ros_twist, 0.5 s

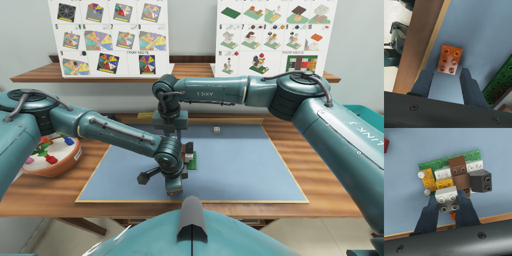R 450 70 149, 1 0 -100, -1 -100 0, 30. L 317 59 38, 0 0 -100, 98 19 0, 41. Base. Head 0 42. Camera 113 0 511, 74 0 -67, 0 -100 0

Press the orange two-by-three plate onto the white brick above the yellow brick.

right_twist: {linear: {x: 0.000, y: 0.007, z: -0.036}, angular: {x: 0.01, y: 0.00, z: -0.01}}
right_gripper: {position: 0.001}
left_twist: {linear: {x: 0.000, y: 0.001, z: 0.000}, angular: {x: 0.00, y: 0.00, z: 0.00}}
left_gripper: {position: 0.041}
cmd_vel: {linear: {x: 0.000, y: 0.000}, angular: {z: 0.000}}
head: {pan: 0.00, tilt: 0.00}
